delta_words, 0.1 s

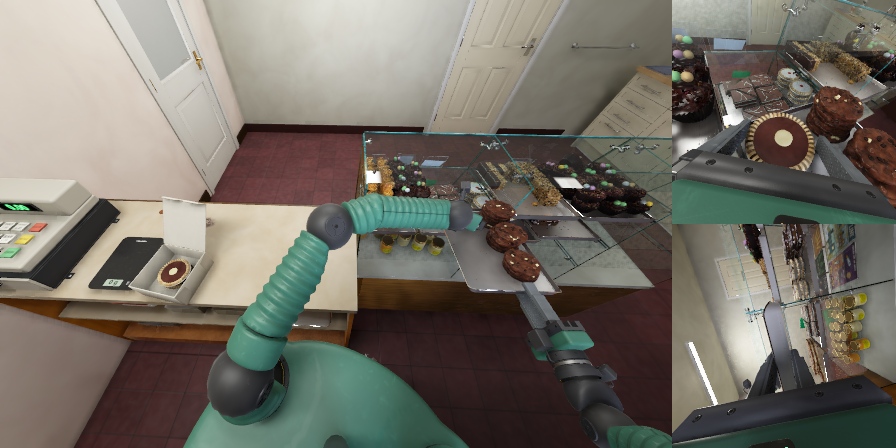R 482 558 219, 4 12 99, 0 99 -12, 25. L 418 582 490, 51 66 55, 77 -7 -63, 110. Base. Head 25 52. Camera 1712, 0 79 62, 100 0 0

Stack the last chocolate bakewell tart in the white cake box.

R left 1 up 3 near 1 tipaway 1 close 25 L left 1 up 1 tipaway 0 close 21 B500500500 E499499
